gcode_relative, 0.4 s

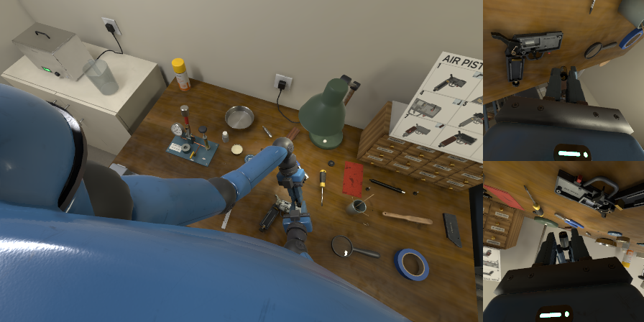R 398 -98 100, 85 5 -53, -31 85 -42, 31. L 418 -81 119, -43 -52 -74, 6 -83 55, 15. Base. Head 22 63. Camera 89 23 962, 42 17 -89, 37 -93 0

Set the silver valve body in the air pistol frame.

T1 G91 G1 X0.1 Y0.0 Z-0.4 A0.0 B0.0 C0.0 S2.8
T2 G91 G1 X0.0 Y0.0 Z0.0 A0.0 B0.0 C0.0 S10.2
